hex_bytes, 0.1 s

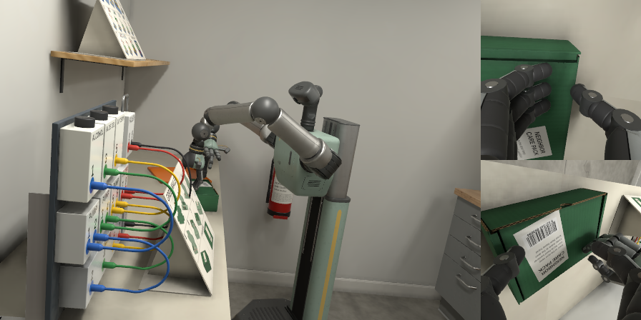R -87 468 1876, 5 75 -66, 25 -65 -72, 74, tips 0 -50 145, 23 101 130, 0 41 146, -23 101 131. L -155 508 1714, -14 99 -3, -96 -14 -25, 20, tips 0 20 145, 23 -18 146, 0 -18 147, -23 -18 147. Base. Camera 1451, 3 21 98, 99 -13 0

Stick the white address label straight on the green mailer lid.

7FF7F77FF8008008006E28008318018007FD80D800800800800800800800800800800800800CD1800800800800800800800800800800800800800800800
